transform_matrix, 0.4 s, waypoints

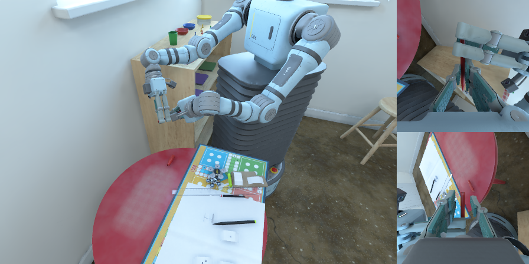R 558 60 783, 9 65 -76, 19 -76 -62, 32. L 502 58 784, 21 -76 -62, 15 -60 79, 8. Camera 699 658 1253, -33 -67 -67, -90 43 1
right matrix: 0.978 0.192 0.086 0.558 0.092 -0.759 0.645 0.060 0.190 -0.623 -0.759 0.783; gripper: 0.032
left matrix: 0.965 0.152 0.213 0.502 0.261 -0.598 -0.758 0.058 0.012 0.787 -0.617 0.784; gripper: 0.008

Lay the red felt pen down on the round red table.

right matrix: 0.977 0.193 0.088 0.555 0.092 -0.759 0.644 0.044 0.191 -0.622 -0.760 0.824
left matrix: 0.961 0.177 0.214 0.504 0.278 -0.614 -0.738 0.062 0.001 0.769 -0.639 0.781; gripper: 0.001
